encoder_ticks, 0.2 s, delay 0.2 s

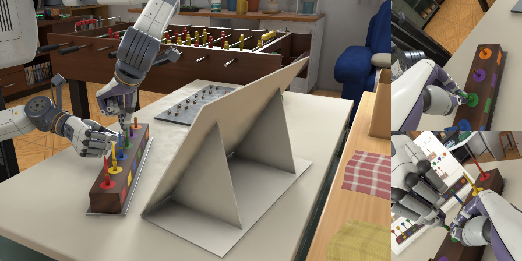R joints -7 -1 -54 106 -65 -48 139, 437 124 74, 62 73 -28, 76 -65 0, 0, tips 11 41 124, 17 49 125, 7 44 67, -10 42 60, -21 41 54. L joints 93 27 -111 89 122 -94 -131, 445 133 108, 1 -1 -100, 99 -15 1, 0, tips 12 -46 123, 16 -55 125, 6 -45 63, -10 -43 55, -22 -42 51. Torso joints 659. Base. Camera 1098 -397 448, -58 71 -40, 78 63 0
1969,2038,1439,3259,1307,1507,3629,0,11,41,124,17,49,125,7,44,67,-10,42,60,-21,41,54,3105,2353,790,3062,3430,980,556,0,12,-46,123,16,-55,125,6,-45,63,-10,-43,55,-22,-42,51,659,0,0,2048

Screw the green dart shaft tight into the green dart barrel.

1972,2035,1438,3260,1312,1505,3621,0,16,49,122,18,41,122,7,43,67,-10,42,60,-22,41,54,3129,2305,760,3074,3371,924,412,0,16,-52,120,18,-43,121,6,-45,63,-10,-44,55,-22,-42,51,656,0,0,2048
